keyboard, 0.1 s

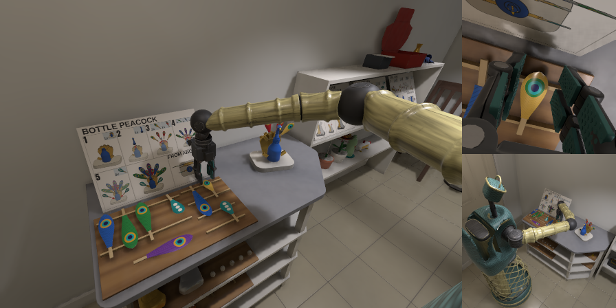R -83 542 682, 1 100 -2, 84 0 54, 41. Base. Camera 1376, 2 54 84, 100 -4 0

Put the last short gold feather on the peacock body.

> f5
